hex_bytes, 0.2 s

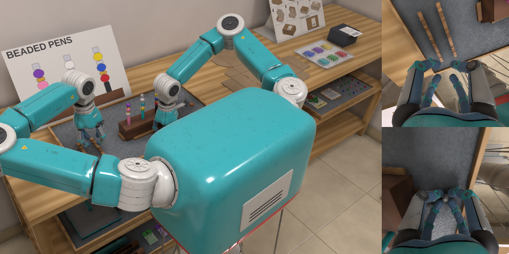R -40 897 1008, 0 100 0, -8 0 -100, 16, tips 0 -14 123, 16 0 123, 0 15 124, -16 0 123. L -264 798 863, 6 100 5, 49 -8 87, 30, tips 0 22 123, 21 0 123, 0 -21 123, -21 0 123. Base. Camera 930, 4 65 76, 100 -6 0

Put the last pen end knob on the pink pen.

800800800800800800F2A8008318017D48008028007C77FC82F8008027F78C57F56B47A06DEBFB800800800800800800800800800800800800800800800
